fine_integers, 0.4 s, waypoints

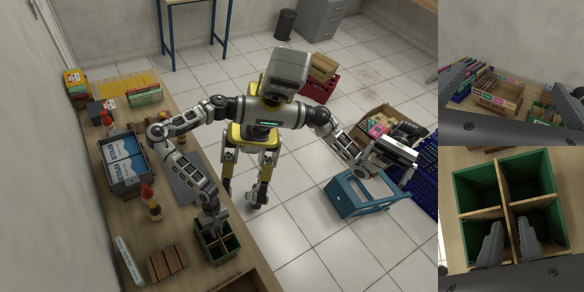R 519 -182 87, 43 25 -87, 51 -86 0, 20. L 422 266 497, 76 -65 -7, -65 -76 -5, 110. Base. Camera 800 -252 1067, -59 5 -81, -5 99 9
51853,-18237,8705,-28085,-7655,-7437,2021,42157,26592,49670,18811,-7502,17890,11000,0,0,0

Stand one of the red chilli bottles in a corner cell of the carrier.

51871,-18277,22464,-28072,-7642,-7467,2020,42141,26598,49676,18808,-7503,17892,11000,0,-4,-1
